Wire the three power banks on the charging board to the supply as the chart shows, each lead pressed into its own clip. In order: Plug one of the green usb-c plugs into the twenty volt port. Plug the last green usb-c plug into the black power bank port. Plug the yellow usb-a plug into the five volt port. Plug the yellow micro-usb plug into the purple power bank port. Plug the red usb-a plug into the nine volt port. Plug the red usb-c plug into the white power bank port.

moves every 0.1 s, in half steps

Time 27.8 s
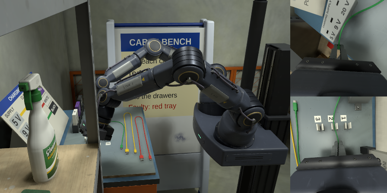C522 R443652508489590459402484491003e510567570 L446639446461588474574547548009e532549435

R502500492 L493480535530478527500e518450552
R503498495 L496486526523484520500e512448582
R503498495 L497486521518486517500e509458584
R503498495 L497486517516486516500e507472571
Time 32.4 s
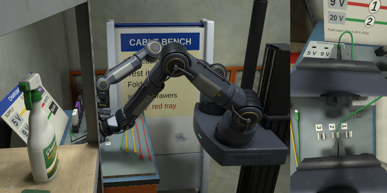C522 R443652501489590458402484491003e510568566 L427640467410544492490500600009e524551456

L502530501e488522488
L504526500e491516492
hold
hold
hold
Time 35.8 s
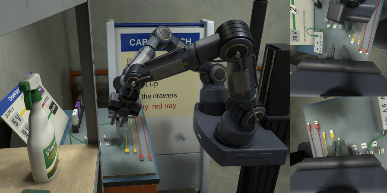C522 R475643482499588453400500502017e519551562 L473616465467590527594532510023e561531428

hold
hold
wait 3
R501498503
R501498505 L502500504
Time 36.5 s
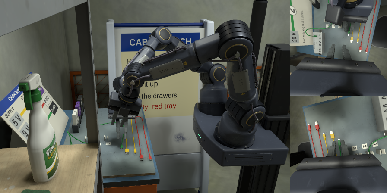C522 R475643482499588453400500502017e519552562 L473616465468591527595531509023e561531428

hold
hold
hold
R501518498500496500500
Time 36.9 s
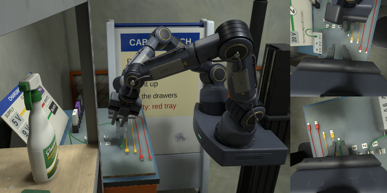C522 R475643482499588453400500502017e519552562 L473616465468591527595531509023e560531428

R499534497500490500500
R498540499
R499532502
R501522503
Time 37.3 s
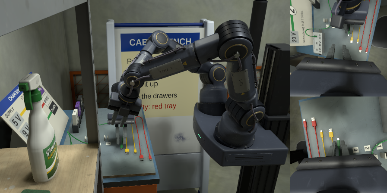C522 R474650482501588453400500498017e516557561 L473616465468591527595531509023e560531428

R503512502
R502504501
hold
R502500501500500500483
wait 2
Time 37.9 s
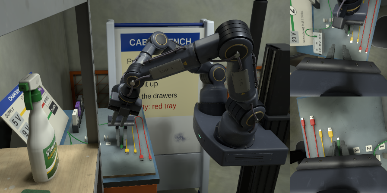C522 R474652482501588453400500498017e515558561 L473616465468591527595531509023e560531428

hold
hold
hold
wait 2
R501478510504496505500
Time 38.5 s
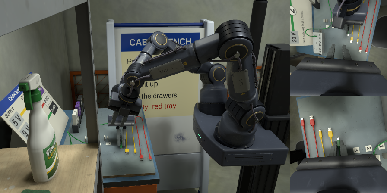C522 R474652482501588453400500498009e515558561 L473616465468591527595531509023e560531428

R498456522510490511500
R489436542519478523500
R484434563528470531500
R477438575531466534500
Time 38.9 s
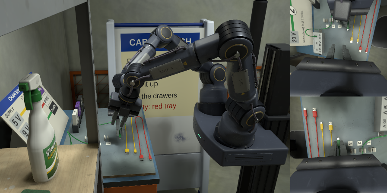C522 R472641490494593464402487483009e522548562 L473616465468591527595531509023e560531428

R473444582533466535500
R467452587532464537500
R463456590533464538500
R461464591532466537500
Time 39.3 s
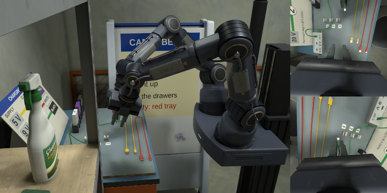C522 R466631507476595482416470455009e530539566 L473616465468591527595531509023e560531428

R458466591533466538500
R452470593533464538500
R450472589533464538500
R447476587532466537500
